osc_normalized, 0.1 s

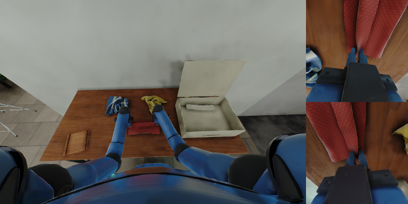R 498 -57 29, 0 0 -100, 100 0 0, 15. L 491 184 29, 0 0 -100, -100 0 0, 13. Base. Camera 104 -3 873, 60 -3 -80, -4 -100 0

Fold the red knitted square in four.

[0.024, -0.001, 0.002, 0.000, 0.000, 0.000, 0.07, 0.022, 0.002, -0.001, 0.001, 0.010, 0.001, 0.07, 0.000, 0.000, 0.000]
